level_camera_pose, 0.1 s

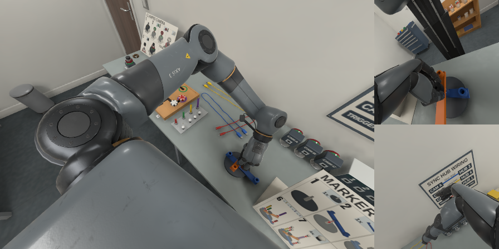R 489 137 115, -17 45 88, 98 12 13, 96, tips 17 -13 122, 29 106 123, 6 107 125, -18 107 121. L 243 553 168, 0 100 0, 39 0 92, 22, tips 18 -25 123, 25 -62 125, 6 -64 125, -13 -42 57. Base. Head 37 57. Camera 638, 0 84 54, 100 0 0
R622534279483545588598512513096t500500500i500500500m500500500r500500500 L561638292500600500539500592022t500500500i500500500m500500500r500500500 B500500500 E500500

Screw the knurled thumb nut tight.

L562638293500600501575499566007t501470489i499515494m500517493r500501501
